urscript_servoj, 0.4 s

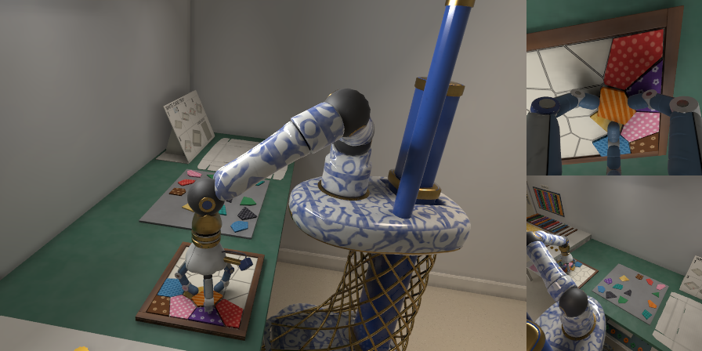R joints -68 63 -46 86 54 55 -32, 468 335 18, -2 1 -100, 80 60 -1, 42, tips 0 -31 133, 26 14 133, -24 13 132. Torso joints 548. Base. Camera 458 964 594, -13 -91 -40, -99 11 9
servoj([-1.1873, 1.0958, -0.8113, 1.5095, 0.9354, 0.9669, -0.5668])
rq_move(180)
set_thumb([0.000, -0.031, 0.133])
set_index([0.026, 0.014, 0.133])
set_middle([-0.024, 0.013, 0.132])
set_torso([0.548])
set_base([0.000, 0.000, 0.0000])

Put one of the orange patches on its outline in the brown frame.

servoj([-1.1920, 1.0697, -0.8202, 1.5259, 0.9208, 0.9755, -0.5682])
rq_move(175)
set_thumb([0.000, -0.032, 0.133])
set_index([0.027, 0.015, 0.133])
set_middle([-0.025, 0.014, 0.132])
